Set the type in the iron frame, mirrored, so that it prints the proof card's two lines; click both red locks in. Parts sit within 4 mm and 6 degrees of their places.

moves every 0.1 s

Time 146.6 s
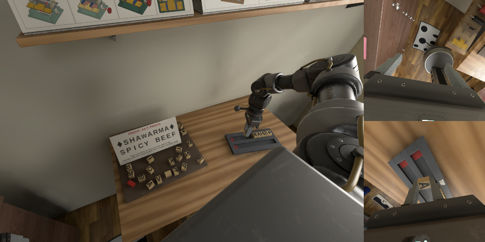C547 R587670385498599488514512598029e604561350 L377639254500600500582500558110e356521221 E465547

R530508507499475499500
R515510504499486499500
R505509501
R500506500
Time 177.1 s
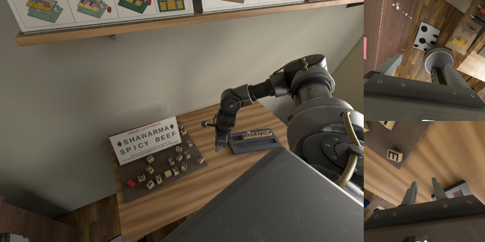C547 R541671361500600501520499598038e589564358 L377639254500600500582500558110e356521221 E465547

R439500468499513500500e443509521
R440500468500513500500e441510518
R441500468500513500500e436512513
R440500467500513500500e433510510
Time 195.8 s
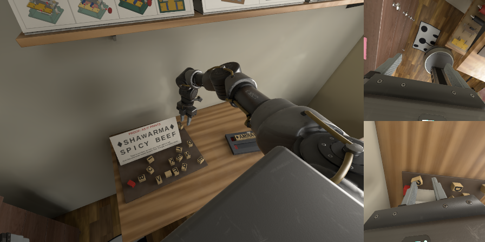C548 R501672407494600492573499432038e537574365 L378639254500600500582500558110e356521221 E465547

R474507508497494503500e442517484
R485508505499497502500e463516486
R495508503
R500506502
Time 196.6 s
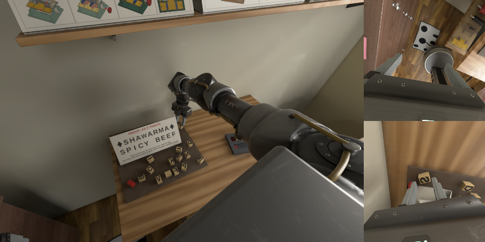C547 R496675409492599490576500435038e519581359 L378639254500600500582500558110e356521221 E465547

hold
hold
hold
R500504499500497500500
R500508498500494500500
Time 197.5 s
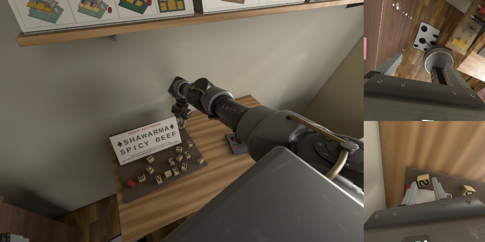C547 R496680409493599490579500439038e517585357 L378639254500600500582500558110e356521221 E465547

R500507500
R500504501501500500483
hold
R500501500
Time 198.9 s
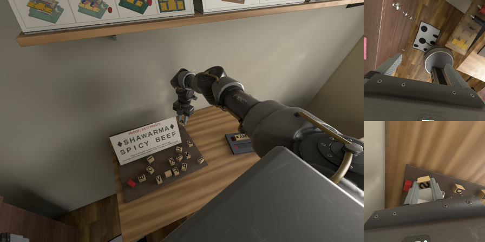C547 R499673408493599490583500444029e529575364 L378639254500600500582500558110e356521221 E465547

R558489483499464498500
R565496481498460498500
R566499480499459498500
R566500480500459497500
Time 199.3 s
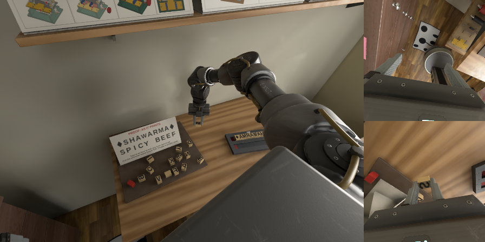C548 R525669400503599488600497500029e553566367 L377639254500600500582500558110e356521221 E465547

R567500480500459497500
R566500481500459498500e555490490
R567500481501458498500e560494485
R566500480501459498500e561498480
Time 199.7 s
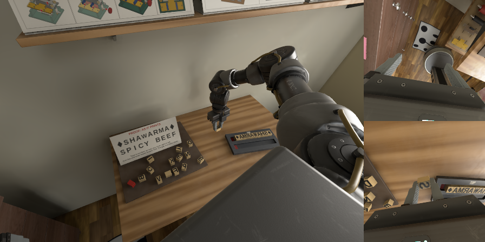C547 R552669393512599494583493555029e577561364 L378639254500600500582500558110e356521221 E465547

R567500480501458498500e564501473
R567499481502458498500
R566500481503459499500
R565500481502460499500
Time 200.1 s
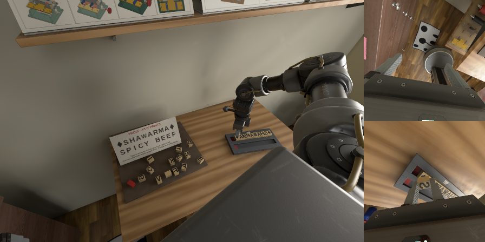C548 R579669385515599505539489592029e603560351 L377639254500600500582500558110e356521221 E465547

R561501483502462499500
R552502485502467500500
R541504488502474500500
R529506492502481500500
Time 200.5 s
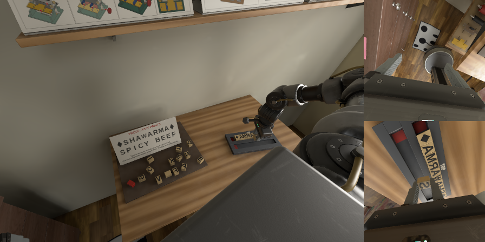C547 R601670378511598514493487599029e621559334 L377639254500600500582500558110e355521222 E465547

R516508496501489500500
R506509498500495500500
R500506500
R499503500
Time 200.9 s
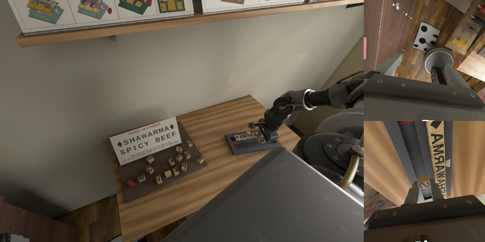C548 R605673377510598516483486598029e623559332 L377639254500600500582500558110e356521221 E465547

hold
R500500500
hold
hold
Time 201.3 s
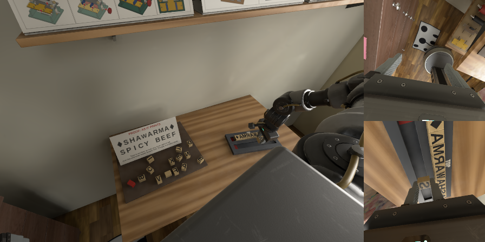C547 R605674377510598516483486598029e622559333 L377639254500600500582500558110e356521222 E465547

hold
R500507500
R500513499
R501513496
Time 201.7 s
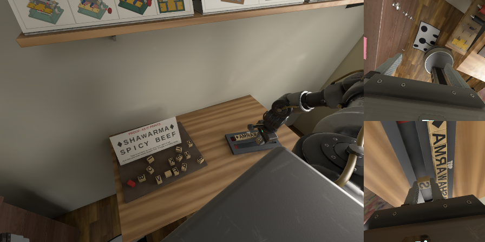C547 R605676377510598516483486598029e621560334 L377639254500600500582500558110e356521222 E465547

R502509494499500500500
R502507497493500499500
R502507501488500498500e482509518
R502506501489500498500
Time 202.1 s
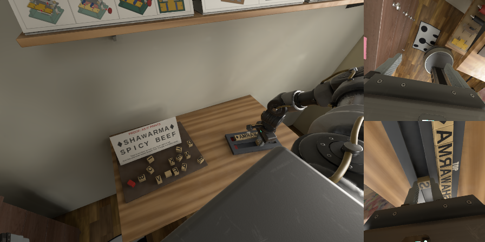C547 R606680377511599505483497598029e617561339 L377639254500600500582500558110e356521222 E465547

R502504501494500498500
R503501500498500499500 L501499500
hold
R500499500 L500500499
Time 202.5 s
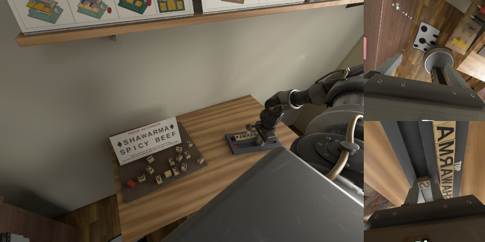C547 R607681377512599502483500599029e615563341 L378639254500600500582500558110e356521222 E465547

hold
R499500500499500500510
R499499500500500500509
hold
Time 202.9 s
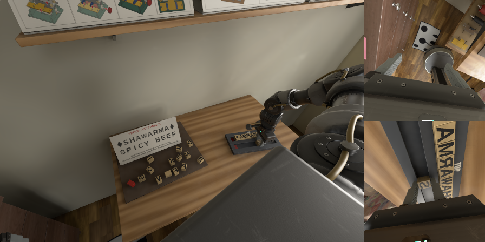C548 R606680377512599502483500599039e615563341 L378639254500600500582500558110e356521221 E465547

hold
R500498500
R500493500
R499488499500501500500
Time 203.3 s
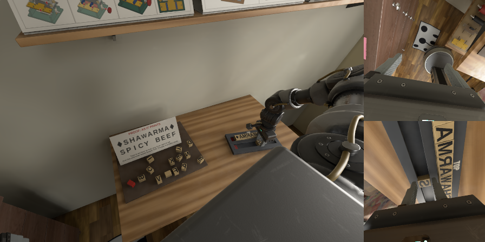C548 R606679377512599502483500599038e615562340 L377639254500600500582500558110e356521221 E465547

R493483497500507500500
R485480494500515501500
R469483490500529501500
R457490486499541501500
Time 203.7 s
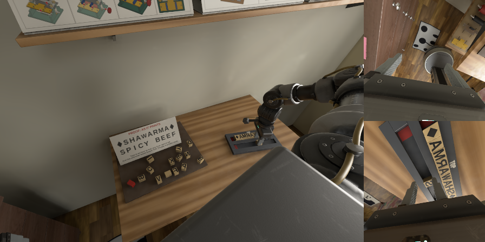C547 R597672374511599499512499599038e617560339 L377639254500600500582500558110e355521222 E465547

R448496484500548502500
R446499482500551502500
R445500481500552502500
R445500481501553501500e480504517
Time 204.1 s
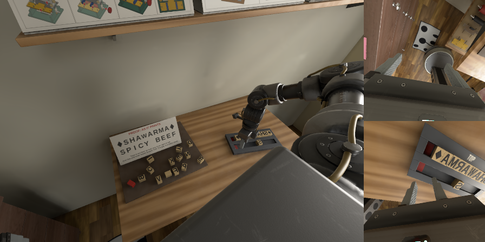C548 R579671367507600494567500574038e611562344 L378639254500600500582500558110e356521221 E465547

R445500481501553501500
R446499482501553501500
R445500481501553501500
R445500481502553500500
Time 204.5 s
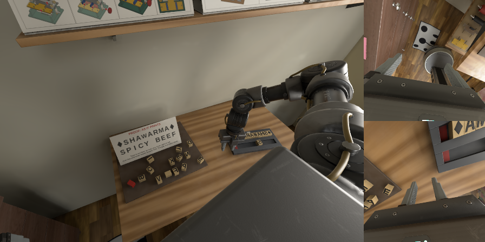C547 R556671360501600494600500508038e602565351 L378639254500600500582500558110e356521221 E465547

R445500481502553500500e467510519
R446500481501553500500
R446500482501553499500
R446500482501553499500
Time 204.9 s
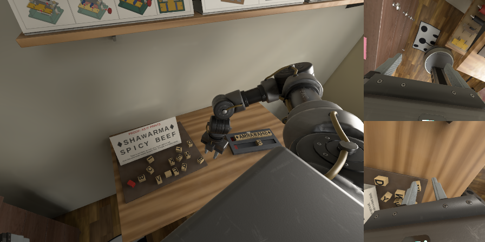C547 R534672352498600497579500438038e587570358 L377639254500600500582500558110e356521222 E465547

R445499482501552499500
R447500482501552498500e441513515
R450501482500549498500e440511512
R456503485500543498500
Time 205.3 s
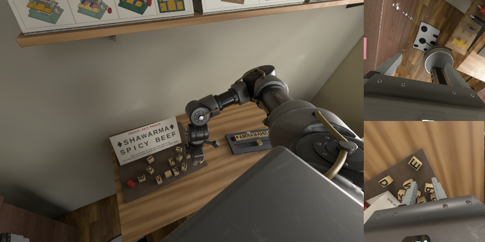C547 R510671344499600500511500401038e564576364 L378639254500600500582500558110e356521221 E465547

R465505488500534499500
R474507491500525499500
R486509495500514500500
R496510498500506500500
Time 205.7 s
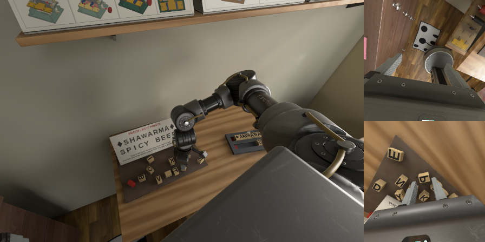C547 R501675341500600500481500402038e551580364 L378639254500600500582500558110e356521221 E465547

R500507500
hold
hold
hold
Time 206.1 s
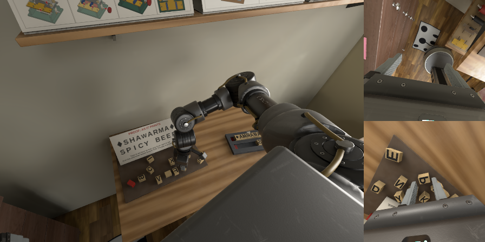C547 R501676341500600500480500402038e551581364 L378639254500600500582500558110e356521221 E465547

hold
hold
R500507500500499500500
R500514500
R500516500500499500500
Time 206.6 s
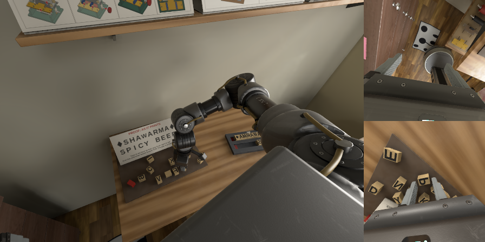C547 R501679341501600500481500402038e550583363 L377639254500600500582500558110e356521221 E465547

R500511500
R500507500
R500503500500500500483
R500501500
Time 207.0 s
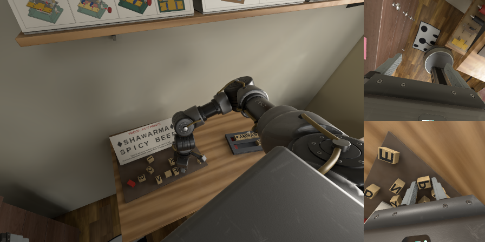C547 R501682341500600500482500402038e550585363 L377639254500600500582500558110e356521221 E465547

R500501500
hold
hold
hold
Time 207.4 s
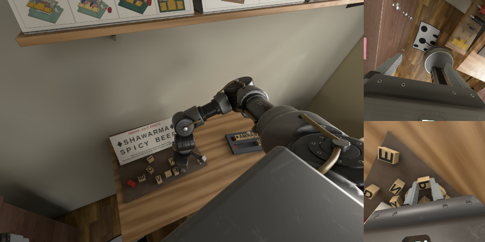C547 R501682341500600500482500402029e550586363 L378639254500600500582500558110e356521221 E465547

hold
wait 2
R500494500
R501487500
R503478501
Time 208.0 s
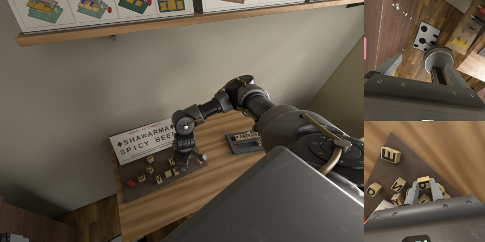C547 R501679341500600500482500402029e551584363 L378639254500600500582500558110e356521221 E465547

R508473502500499500500e508479506
R521474507501498500500
R536481513501496500500
R551490518501495500500
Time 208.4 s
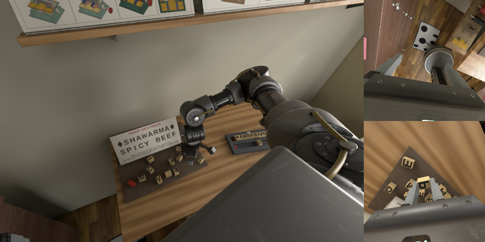C547 R512670345500600501486501401029e560577365 L378639254500600500582500558110e356521222 E465547

R558495521502494500500
R562499521503494499500
R561500521503494499500
R561500521503494499500
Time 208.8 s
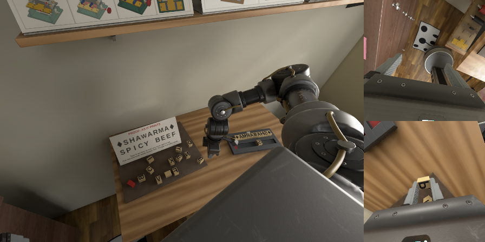C548 R536669354501600505494505400029e585572359 L377639254500600500582500558110e356521221 E465547

R561499522503494500500
R561500522503493500500
R562500522503493500500
R561500521503494500500
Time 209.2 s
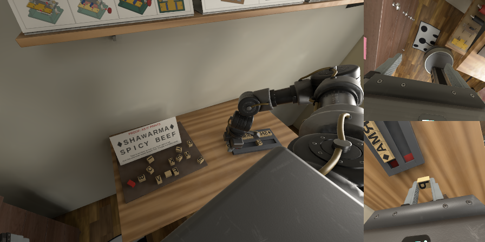C547 R561669363500600508503508400029e608566346 L377639254500600500582500558110e356521221 E465547

R560500521503494500500
R560499522503494501500
R559499521502494501500
R555501520502494500500
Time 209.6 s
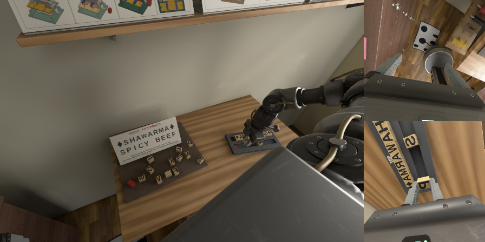C547 R586669371498599511512511401029e621559335 L377639254500600500582500558110e356521222 E465547

R547503516502495500500
R536505513502496500500
R526507509502497500500
R513509505
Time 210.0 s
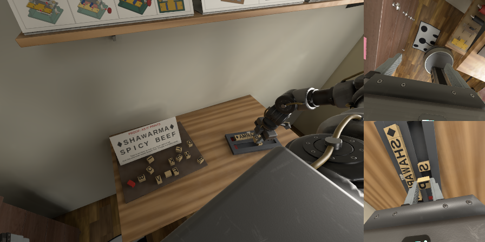C547 R598671376497599513517514402029e624558331 L377639254500600500582500558110e356521221 E465547

R505509501
R500506500
hold
hold
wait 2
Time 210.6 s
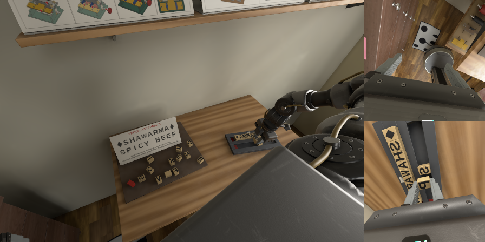C547 R600674376498599514517514402029e623558331 L377639254500600500582500558110e356521221 E465547

R500508500
R500515499
R500515496
R502509495499500500500
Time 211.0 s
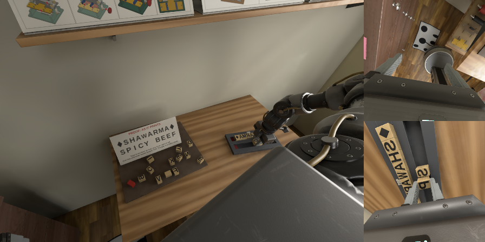C548 R600678376498599514517514402029e622560333 L377639254500600500582500558110e356521221 E465547

R507507498493500499500
R511506502488500498500
R514505503489500497500
R516502503494500498500
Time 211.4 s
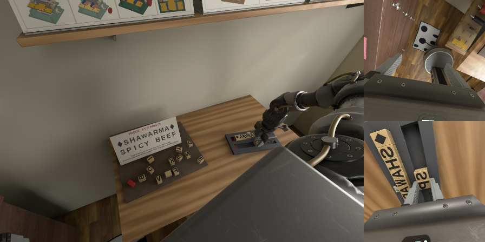C548 R603681376500600502517502401029e618564337 L378639254500600500582500558110e356521221 E465547

R516500503
R515499502 L501499499
R513499502500500500500
R513500502
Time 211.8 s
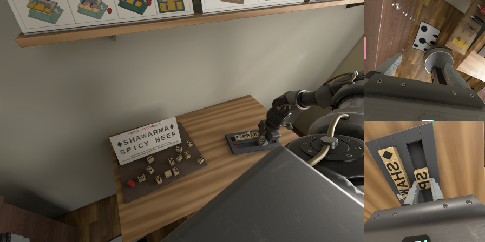C547 R609681378500600500517500401029e618564337 L378639254500600500582500558110e356521222 E465547

R513500502
R514500503
R515500503 L500500499
R515500502
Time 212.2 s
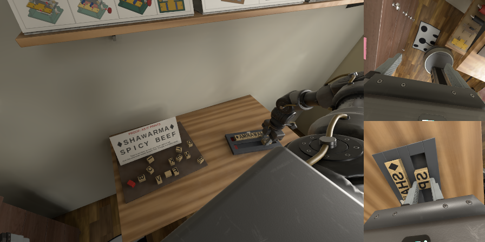C547 R615681378500600500517500401029e618564337 L378639254500600500582500557110e356521221 E465547

R514500502
R514500502e499498502
R513500502
R513500503
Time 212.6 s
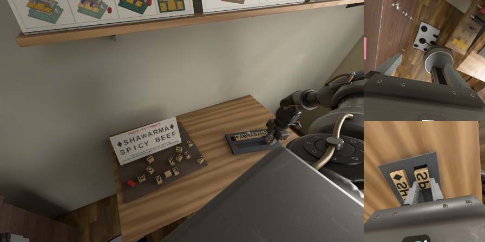C548 R621681379500600500517500401029e618564337 L378639254500600500582500558110e356521221 E465547

R509501501
hold
R502500500
hold
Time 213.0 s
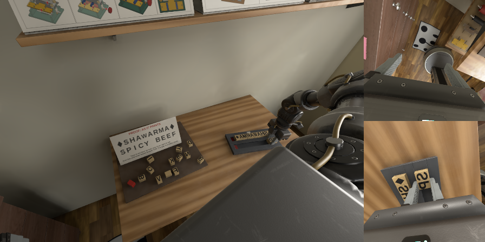C547 R623681380500600500517500401029e618564338 L378639254500600500582500558110e356521221 E465547

R502500500500500499510
R502500500500500499509
R502499500
hold
R500498500
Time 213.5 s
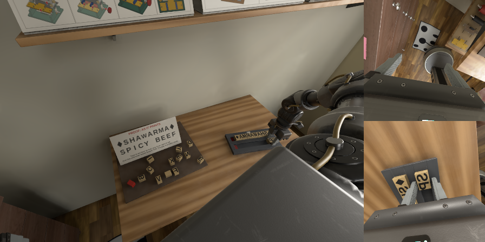C547 R623681380500600500517500401038e617564338 L378639254500600500582500558110e356521221 E465547

R499494500
R498488500
R492481499500497500500
R483478496500493500500
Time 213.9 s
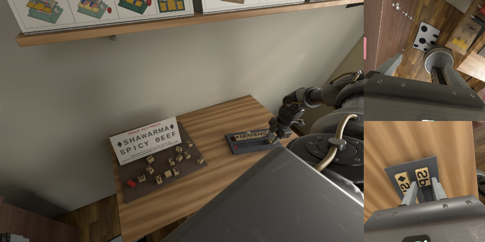C548 R622676379501600500518500402038e620562336 L378639254500600500582500558110e356521221 E465547

R465482494500487499500
R449489491500482498500
R438495490501478498500
R434498489501476498500
